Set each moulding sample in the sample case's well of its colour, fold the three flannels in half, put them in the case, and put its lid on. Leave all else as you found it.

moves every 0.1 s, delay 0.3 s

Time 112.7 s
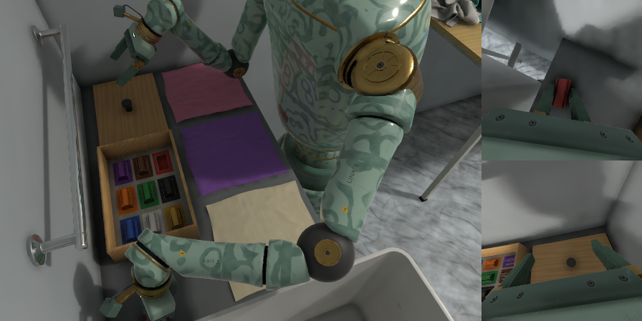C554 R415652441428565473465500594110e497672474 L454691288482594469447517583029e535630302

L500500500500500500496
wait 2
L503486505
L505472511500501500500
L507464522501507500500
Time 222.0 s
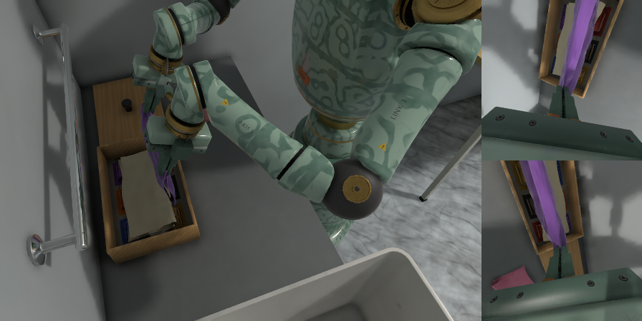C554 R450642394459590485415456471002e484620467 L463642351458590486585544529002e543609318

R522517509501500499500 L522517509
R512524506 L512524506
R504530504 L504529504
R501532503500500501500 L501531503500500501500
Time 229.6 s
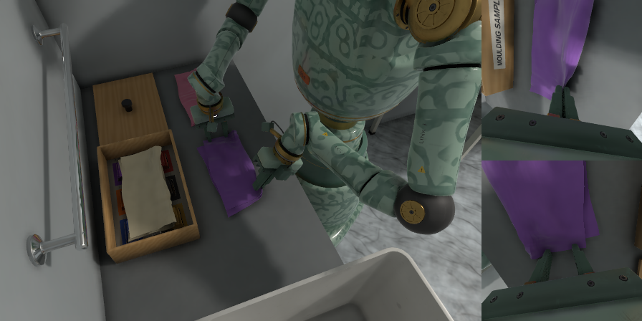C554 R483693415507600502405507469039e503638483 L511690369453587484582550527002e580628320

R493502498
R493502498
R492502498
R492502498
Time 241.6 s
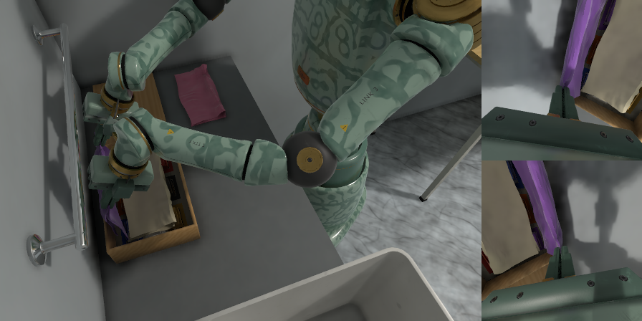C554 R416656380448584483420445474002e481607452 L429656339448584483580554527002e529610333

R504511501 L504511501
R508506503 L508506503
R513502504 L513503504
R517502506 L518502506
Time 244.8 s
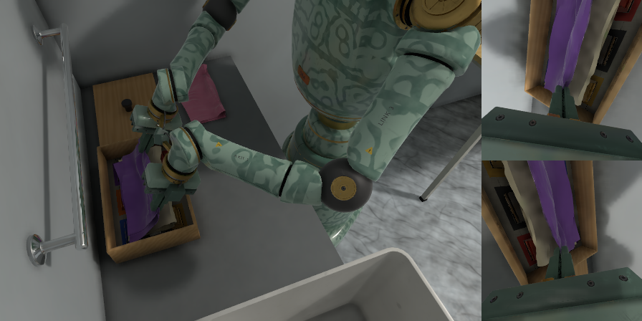C554 R435670386452586484418449472002e487622464 L449670345451586484582551527002e543620328

R496465499500500499500 L496464498
R501463500501500499500 L501464500501500499500e493485492
R504465502501500498500e493490498 L504466501501499498500
R508474503501500498500e495494500 L508474502501500497500
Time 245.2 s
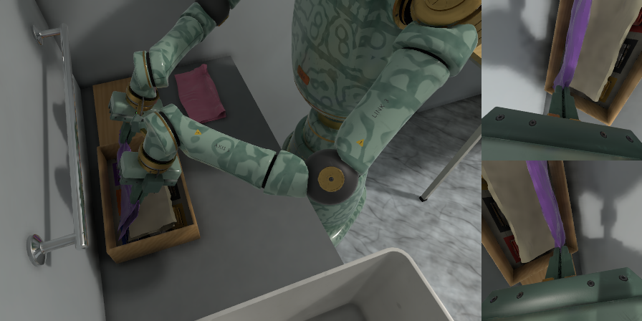C554 R430658384453587484418450473002e484616460 L443657343453587484582550527002e538615328

R515484505501500498500 L515483505501500497500
R530491509501500497500 L530490510501500497500
R545495514501500497500 L545494514500500497500
R550497517502501497500 L550498516500500497500
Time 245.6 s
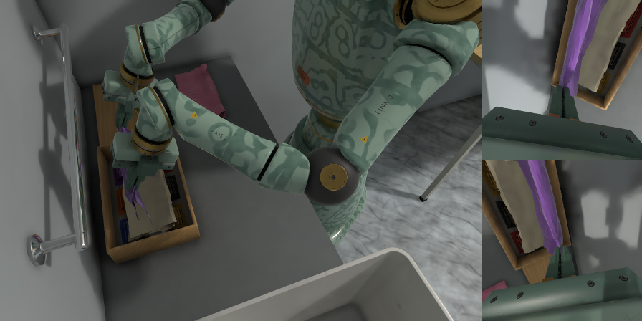C554 R433644386456588485416453472002e482614460 L447644344456589486584546528002e537609324

R547500517 L548500516501500497500
R543505515501500498500 L544505516501500497500
R539509515501500498500 L539509515
R531513513e515515510 L531513513500500498500
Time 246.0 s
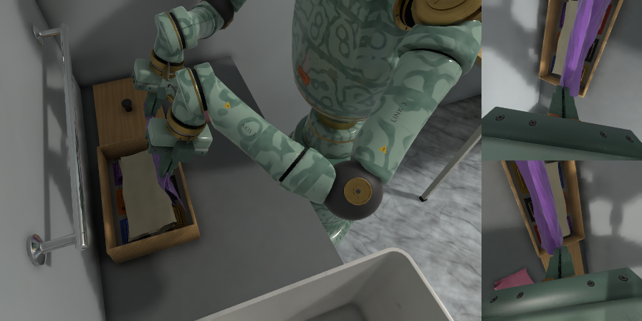C554 R453643392459590486414457472002e489624465 L466642351459590486585544528002e546611318

R522516509 L522517510
R511523506 L511523506
R504529504 L504528503
R501532503 L501532503500500501500
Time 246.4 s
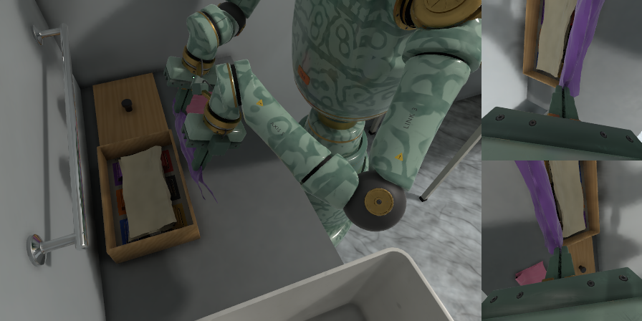C554 R465647397460591487414458471002e494630468 L479647355461591487586542528002e552613315

R501532503500500501500 L501532503
R503526503499500502500 L503526503500500502500
R505520503 L505519503499500502500
R508515504499500502500 L508515503499499502500
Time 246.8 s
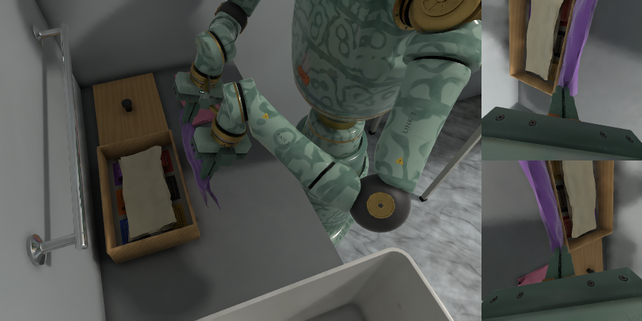C554 R467659399460591487414458471002e496632474 L481659357461591487586542528002e556618317

R510513505499500502500 L510513505500500502500
R513511505499500502500 L513511505499500503500
R515510505500500502500 L515510505
R517509506500500502500 L517509506499500502500
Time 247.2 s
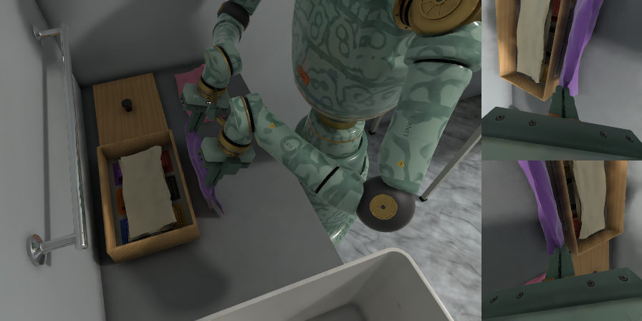C554 R470668400458590486415455472002e497634478 L483668358458590486585544529002e560622319

R519508506499500502500 L519508506499500502500
R519509506499500502500 L519509506500500502500
R519510506 L519510506500500502500
R517511506500500502500 L518511506
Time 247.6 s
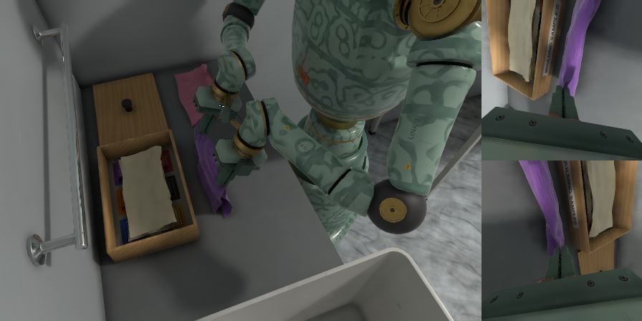C554 R476673402455588485416453472002e501637482 L490672361455588485584547528002e566624319

R517512506 L517512505499500501500
R517513506 L517512505
R516513506 L516513505
R515514505 L515514505
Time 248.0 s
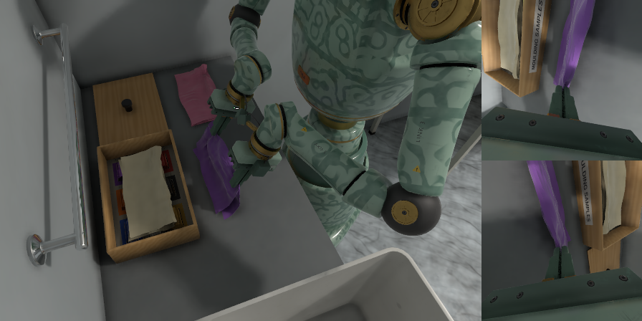C554 R485678405453587485418450473002e506640486 L498678364453587484582550527002e574626319

R514514505 L514515504
R513513504e501501505 L513514504
R512512504e501501504 L512512504
R510511504 L510511503
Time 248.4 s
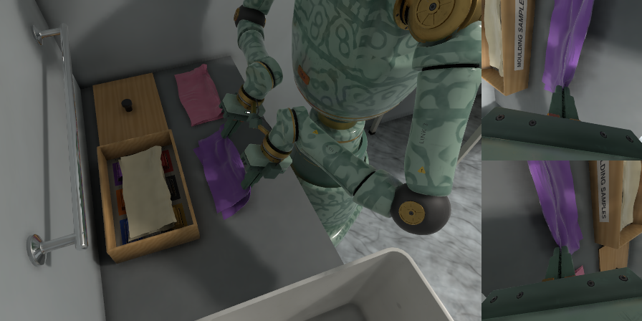C554 R491683407453587485418450473002e509641487 L504683366453587484582550527002e577627320

R509510503 L509509503
R508508503 L508508503
R507506502 L507507502
R504504502 L504503501
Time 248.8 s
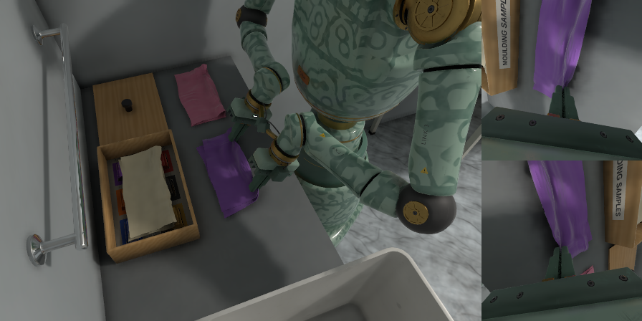C554 R496689409453587485418450473002e511642489 L509688367453587484582550527002e581629321

L502500500
hold
R500499500
L500500500
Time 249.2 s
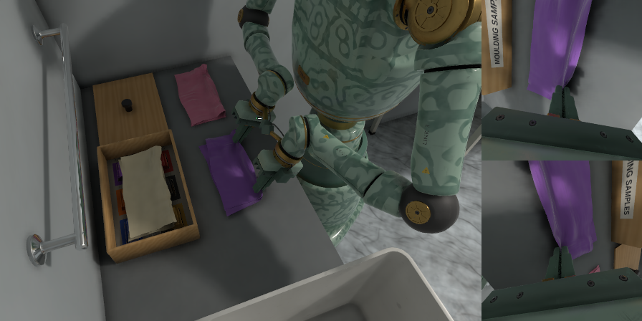C554 R498691410453587485418451473002e512643490 L511691368453587484582550527002e582629321

R500499500499500500510
R501499501500500499500
R503499501501500498510
R505499501501500496500
R506499502502500495507
R506499503502500494500
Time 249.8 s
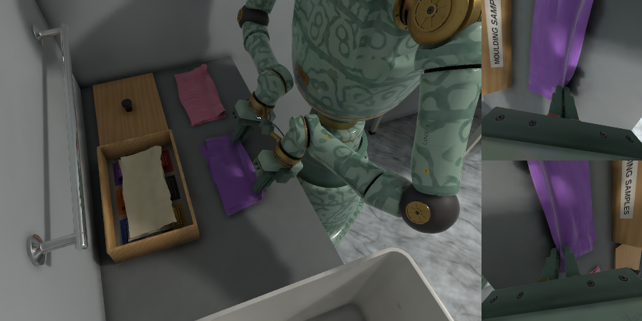C554 R498691410453587485417451473012e512642490 L511691368453587484582550527002e583629321

R507500503502500493505
R508500503502500493500
R509500503503500493503
R510499503503500493500
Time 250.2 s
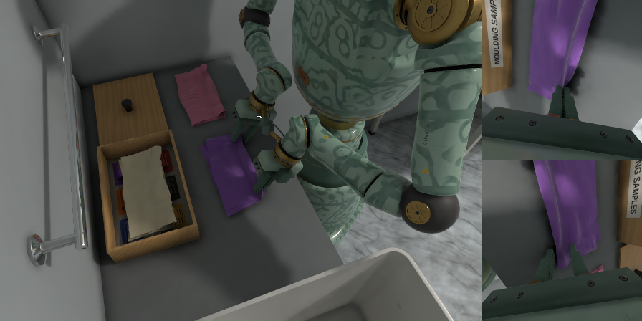C554 R500690410460591487414458472029e513643490 L511691368453587484582550527002e583629321

R509498503502500493500
R508496503502500493500
R506494503502500493500
R501489501503500493500
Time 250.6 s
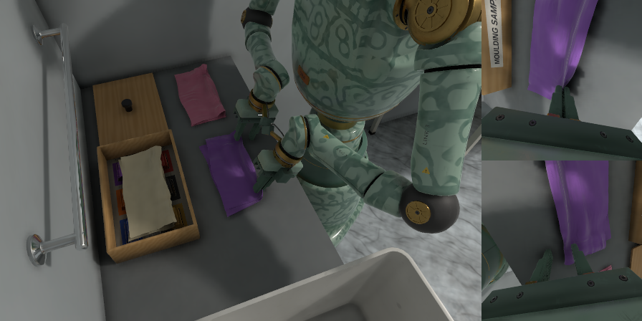C554 R504690412470595490410468470037e515644489 L511691368453587484582550527002e583629321

R495484501503500492500
R488486500503500491500e492497492
R481492501504500490500
R472497502504500490500
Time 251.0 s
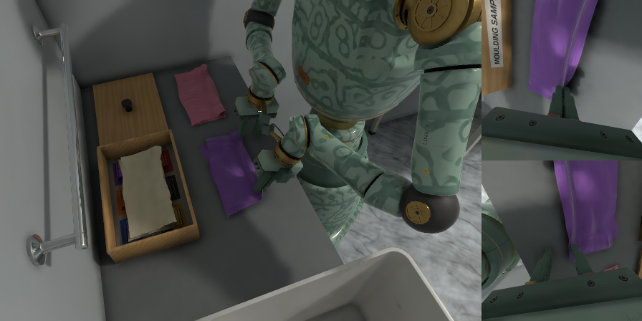C554 R506688413480598493407479469037e516644488 L511691368453587484582550527002e583629321

R467501503503500490500
R471503504503500491500
R477504504502500494500
R484506504501501496500
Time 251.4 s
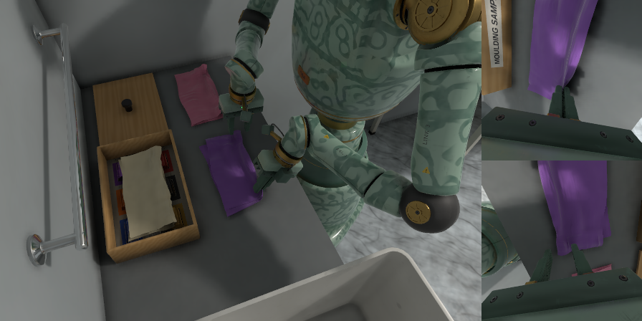C554 R498684413495600498405495468037e511642485 L511691368453587484582550527002e583629322

R490507504501501497500
R495505503
hold
hold
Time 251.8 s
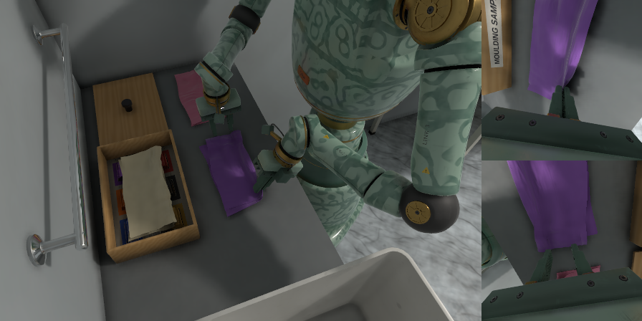C554 R488686415506600502405506469037e505639483 L511691368453587484582550527002e583629322

hold
R498503501
R497506501
R497508501
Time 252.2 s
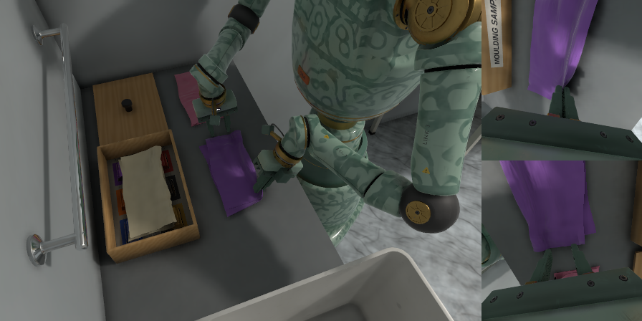C554 R486687415507600502405507469037e505639483 L511691368453587484582550527002e583629322

R497507500
R498506500
R499505500
R500505500
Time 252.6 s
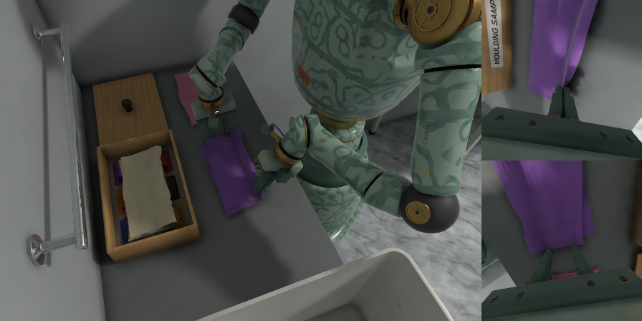C554 R485690416507600502405507469037e505639483 L511691368453587484582550527002e583629322

R501504500
R501504500
R500504500
R497503499
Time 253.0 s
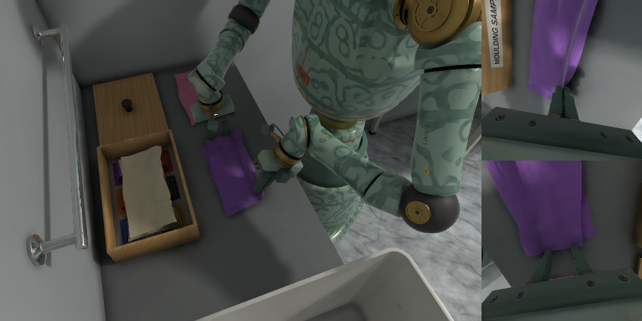C554 R485692416507600502405507469037e505639483 L511691368453587484582550527002e583629322

R495503499500499500503
R493503498500500500503
R492503498
R491502498
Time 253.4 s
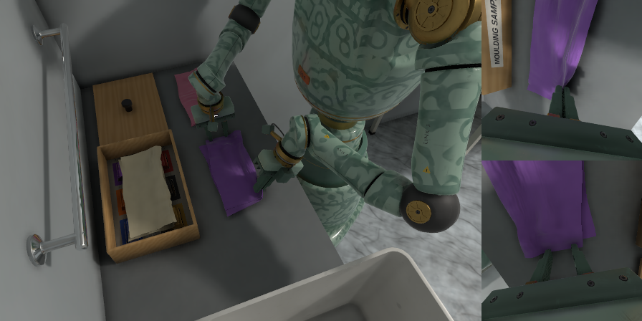C554 R484693415507600502405507469037e505639483 L512691368453587484582550527002e583629322

R491502498
R492503497
R492503497
R492503498
